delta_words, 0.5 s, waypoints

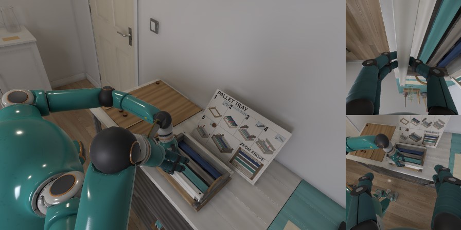R 7 425 343, 30 73 61, 87 6 -49, 126, tips 0 -75 146, 12 74 147, -12 74 147. L 77 762 520, 26 91 -32, 75 1 66, 14, tips 0 16 145, 12 -16 146, -12 -15 147. Base. Camera 1683, 7 66 75, 99 -10 0

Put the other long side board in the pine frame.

R right 0 L right 4 down 5 near 2 tipaway 1 close 14t500478490i500517493m500519492 B500500500
